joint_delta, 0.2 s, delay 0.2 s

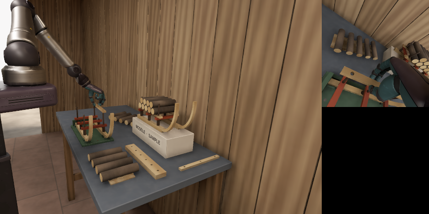R joints -69 53 -44 122 50 -2 19, 463 133 169, 2 0 -100, 90 -44 2, 13, tips 15 31 124, 24 57 125, 6 60 125, -10 43 56, -22 42 51. Torso joints 848. Base. Camera -205 -905 465, 76 61 -24, 63 -77 4

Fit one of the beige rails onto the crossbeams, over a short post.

R533505544498493462503487t502522492i497489495m499490495r500499500l500500500 B500500500
